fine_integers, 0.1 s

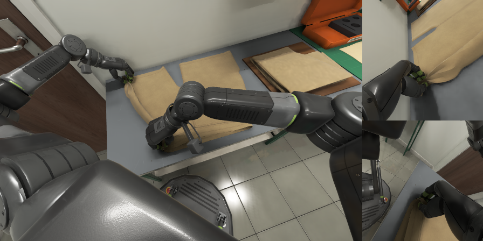R 229 195 15, 0 1 -100, -67 74 1, 2, tips 16 42 122, 21 59 126, 4 59 125, -13 55 122, -28 55 109. L 421 530 15, 0 0 -100, -81 58 0, 3, tips 16 -42 122, 21 -59 124, 4 -61 124, -13 -58 122, -28 -59 109. Base. Head 29 52. Camera 145 40 452, 39 29 -87, 47 -88 -8
22932,19523,1491,-11303,29302,91,151,1606,4232,12159,2059,5909,12560,365,5857,12525,-1253,5505,12228,-2799,5463,10939,42083,52951,1516,-14305,27927,-28,335,1642,-4173,12154,2141,-5948,12431,381,-6067,12421,-1290,-5831,12211,-2804,-5930,10910,0,0,0,4984,9016

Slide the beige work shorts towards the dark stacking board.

23141,19350,1252,-11266,29302,-18,0,1705,5526,11656,1995,4647,12123,459,5265,12226,-1201,5247,12138,-2789,5424,10936,42042,52940,1313,-14321,27968,37,18,1726,-5346,11648,2089,-5071,12119,404,-5687,12238,-1274,-5689,12170,-2791,-6012,10913,11,0,-2,4980,9015
